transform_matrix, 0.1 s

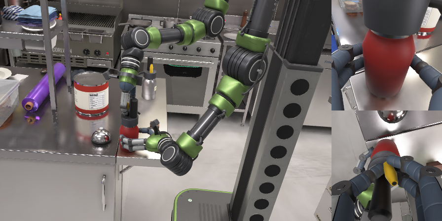R 467 210 149, 3 1 -100, -7 -100 -1, 0, tips 0 -11 144, 12 9 145, -12 4 144. L 449 219 57, 88 -45 -17, -46 -89 0, 57, tips 0 38 145, 12 -36 146, -12 -36 146. Base. Camera 331 1110 652, 0 -88 -48, -99 -5 9
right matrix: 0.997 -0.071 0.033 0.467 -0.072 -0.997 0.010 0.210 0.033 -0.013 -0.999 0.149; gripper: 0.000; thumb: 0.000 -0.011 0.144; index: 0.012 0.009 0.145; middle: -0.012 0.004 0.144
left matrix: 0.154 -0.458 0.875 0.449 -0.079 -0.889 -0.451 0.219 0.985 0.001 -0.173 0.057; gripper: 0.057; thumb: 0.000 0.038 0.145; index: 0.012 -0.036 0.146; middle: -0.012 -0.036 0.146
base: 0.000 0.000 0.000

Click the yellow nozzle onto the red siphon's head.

right matrix: 0.997 -0.070 0.025 0.468 -0.070 -0.998 0.000 0.212 0.025 -0.001 -1.000 0.149; thumb: 0.000 0.000 0.141; index: 0.012 -0.001 0.142; middle: -0.012 0.001 0.143
left matrix: 0.157 -0.455 0.877 0.450 -0.077 -0.891 -0.448 0.220 0.985 0.003 -0.175 0.056; gripper: 0.042; thumb: 0.000 0.012 0.139; index: 0.012 -0.015 0.142; middle: -0.012 -0.015 0.142
